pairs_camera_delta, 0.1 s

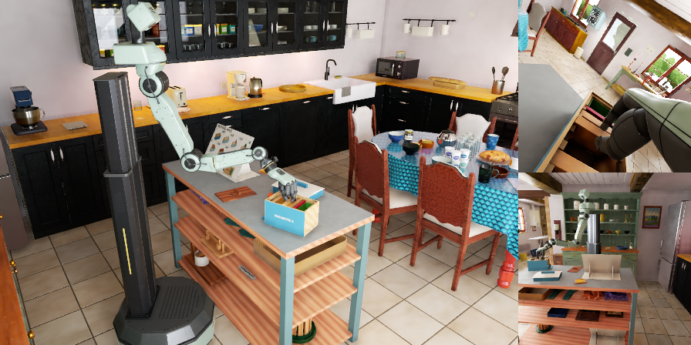R 147 128 1942, 16 95 28, 77 6 -64, 4, tips 20 40 148, 21 71 150, 8 54 76, -13 52 67. Base. Camera 1007, -1 -92 -39

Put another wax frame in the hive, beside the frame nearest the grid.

position x=-3 y=+0 z=+1 grip=-4 thumb thumb_x=+2 thumb_y=+12 thumb_z=-3 index index_x=+2 index_y=-12 index_z=-4 middle middle_x=+0 middle_y=-1 middle_z=+1 ring ring_x=+0 ring_y=+0 ring_z=+0 | base forward=+0 left=+0 turn_left=+0.0
